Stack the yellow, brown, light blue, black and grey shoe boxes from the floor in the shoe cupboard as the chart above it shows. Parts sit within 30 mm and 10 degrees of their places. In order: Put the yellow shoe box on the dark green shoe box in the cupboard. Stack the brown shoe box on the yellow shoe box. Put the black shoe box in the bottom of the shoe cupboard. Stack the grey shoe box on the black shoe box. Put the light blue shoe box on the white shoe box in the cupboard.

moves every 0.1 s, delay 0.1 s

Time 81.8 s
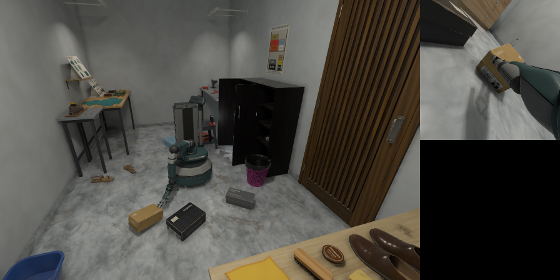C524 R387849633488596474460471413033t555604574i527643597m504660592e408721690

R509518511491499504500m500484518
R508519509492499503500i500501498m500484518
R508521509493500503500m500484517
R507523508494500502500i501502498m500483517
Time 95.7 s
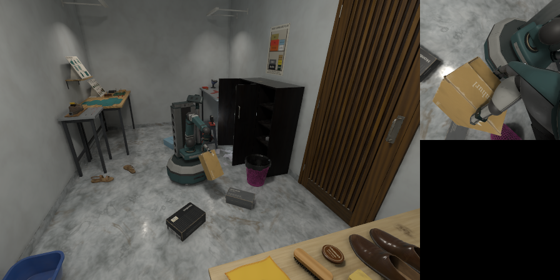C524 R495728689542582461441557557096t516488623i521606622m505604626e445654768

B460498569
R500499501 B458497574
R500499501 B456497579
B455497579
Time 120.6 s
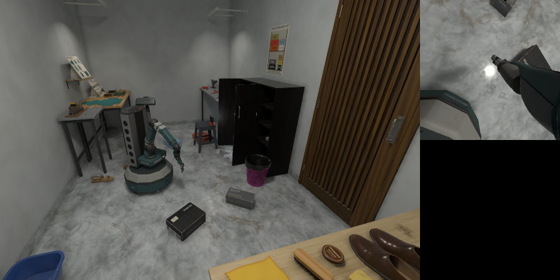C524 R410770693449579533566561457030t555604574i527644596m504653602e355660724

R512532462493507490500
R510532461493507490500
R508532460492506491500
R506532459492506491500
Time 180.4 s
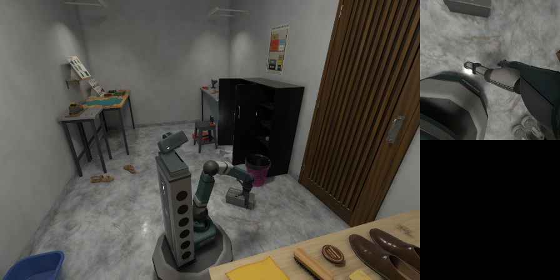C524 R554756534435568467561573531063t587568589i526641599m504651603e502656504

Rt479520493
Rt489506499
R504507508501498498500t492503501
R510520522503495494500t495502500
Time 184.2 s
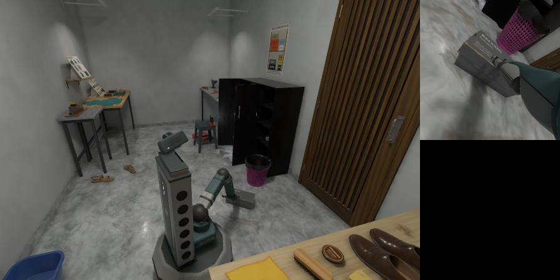C524 R561838624501600502553498585030t556604575i526643597m504654601e526708562

R496514493501500499500i500499501m500498503
R494515490503500499500i500499502m500497504
R493516485505501497500i500499502m500496506
R492517482507501496500i500498503
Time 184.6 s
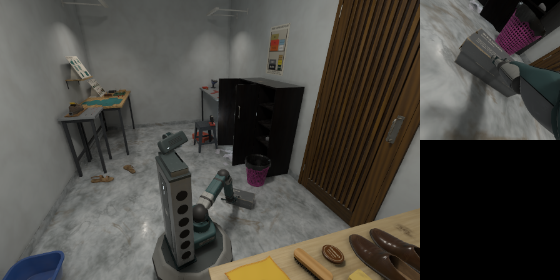C524 R560842622505600508553490584035t556604575i527647592m505660593e527711563

R491517481508501495500i500496505m499493509
R492518481509500494500i500495506m499491511
R492521482509500494500i500495507m499491512
R493523484509501495500i500495506m499488515
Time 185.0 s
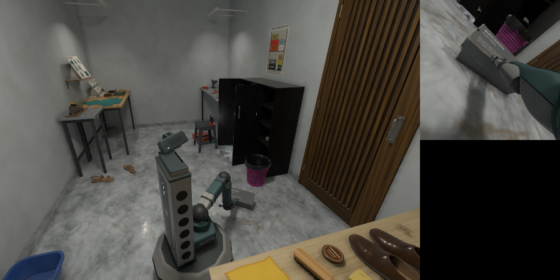C524 R557847616516596524551471581034t556604575i527646593m505659594e529718564

R494524485507501496500i500494507m499487515
R494524487505500496500i500496504m499489513
R495524488502500498500i500495505m499489512
R496523490i500497503m500489511
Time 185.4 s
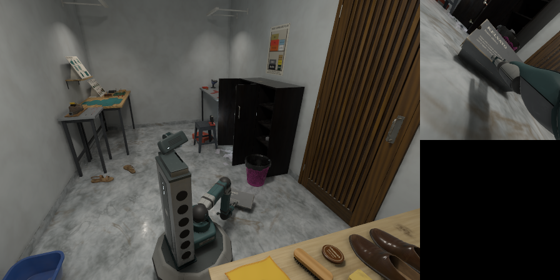C524 R555854610525589538548454575031t556604575i527643598m503656599e531732566

R496516493i500502498m501499500
R496511493498500502500m501505494
R494494489494501504500i500503497m501507493
R492476484490501507500
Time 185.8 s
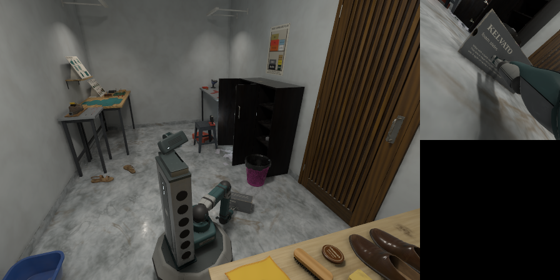C524 R553862607525590537549455575027t556604575i527642598m504648607e531740566

R493464484489501507500
R494460486489500507500
R495454490489500508500
R496451494489500508500
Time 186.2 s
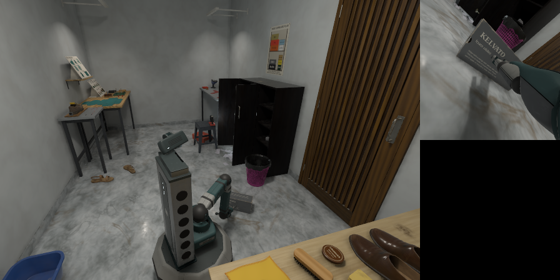C524 R550850600516596523553472580030t556604574i527643597m504653602e530719563

R500449499489500507500
R505451506490500507500
R512456517491500506500
R518463527493500505500
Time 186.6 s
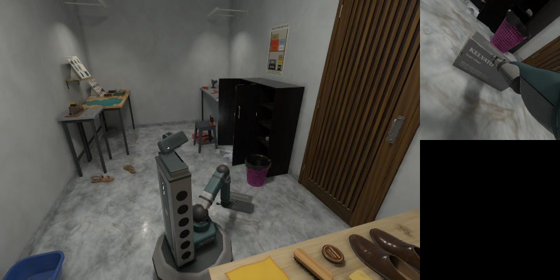C524 R550827599505600507556492583030t556604574i527643597m504653602e523689552

R522471535496500503500
R525479538498500502500
R526485540
R526488540499500500500
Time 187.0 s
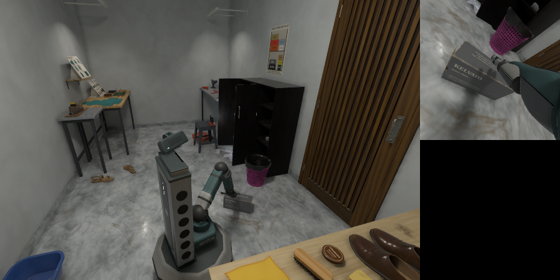C524 R558816612501600501556499583030t556604574i527643597m504653602e522687550

R524490536
R520492530
R514494521
R509496513
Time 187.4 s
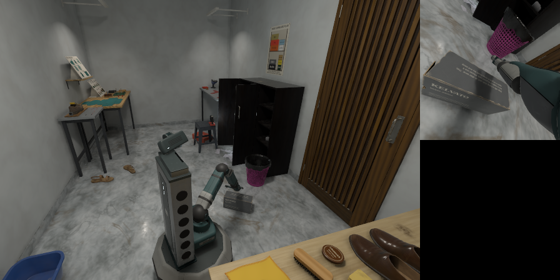C524 R569812628500600500556500583030t556604574i527643597m504653602e524692554

R505498507
R502500503500500500500
hold
hold
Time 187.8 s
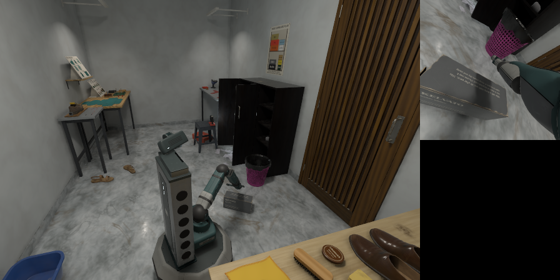C524 R571811631500600500556500583030t556604574i527643597m504653602e524694555

hold
Rt504498500
Rt524479509i498496503m500497502
Rt529447525i496491507m500493503
Rt508415538i495489508m500483506
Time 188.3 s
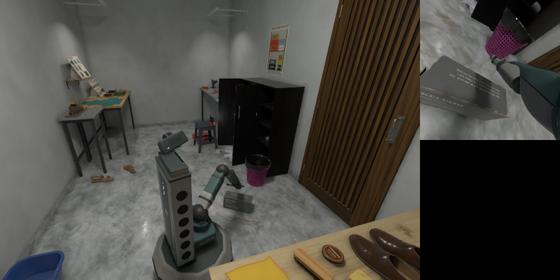C524 R571811632500600500556500583033t564599576i526642598m504652603e524694555

Rt465400531i496491506m500483503
Rt435412509m500490501
Rt444446493m500495499
Rt469473488
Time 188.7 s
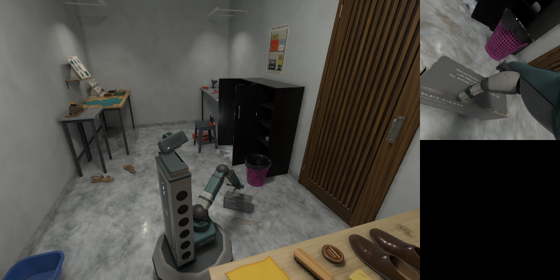C524 R571811632500600500556500583096t547490618i521630607m504633608e524694555

Rt493490493
Rt497496496
Rt497499498
R501503502500499500500t498500499
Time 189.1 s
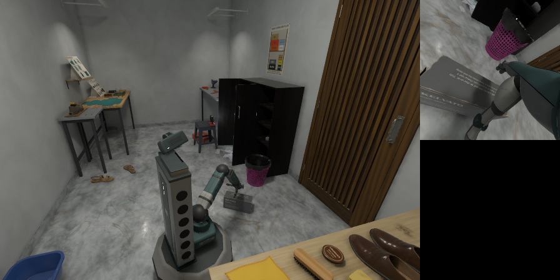C524 R571811632500600500556500583096t517464607i521630607m504631608e524694555

R504511509498497499500
R506519514497494498500
R506523516496493497500
R505523515497494498500t500501501i500499501m500499501
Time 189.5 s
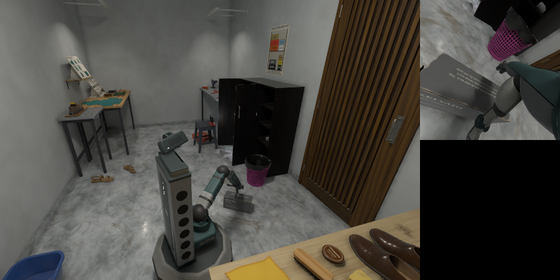C524 R573816636502600496551502586096t515464606i521630607m504631608e526703559

R503522508t500506505i500495503m500497502
R500520501t500504505i500495505m500495505
R499519499t500505503i500496502m500497501
R499517499t500499499i501500500m500499501
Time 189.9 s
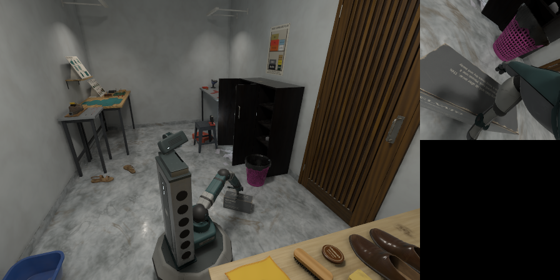C524 R574825638504600494547503588096t515468610i521626610m504628610e528709562

R500510499t500502501i500497502m500498501
Rt500512507i500490505m500494503
Rt500500501i500502499m500501500
Rt500504503i500499501m500499501
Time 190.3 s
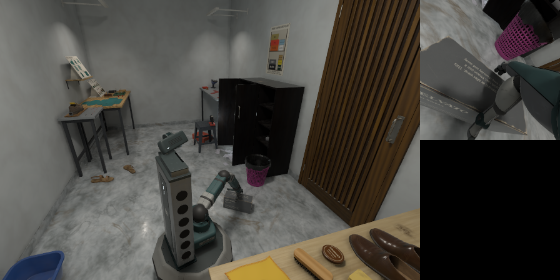C524 R574829638504600494547503588096t515472613i521621613m505624612e528712562

Rt500497499i500499503m500496505
Rt500506504i500491507m500489508
Rt500508505i500490507m500489508
Rt500509505i500488507m500488507
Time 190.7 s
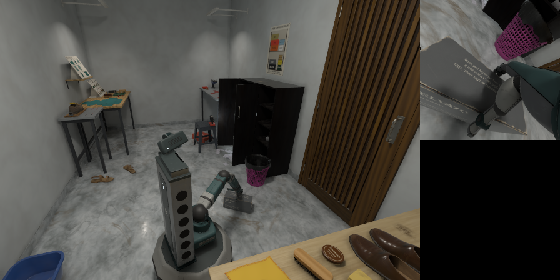C524 R574829638504600495547503588096t515474615i521619616m505619617e528712562

Ri500489506m500489505
Rt500503502i500496502
Rt500508502i500493502m500498500
Rt501523505i500484503m500494500
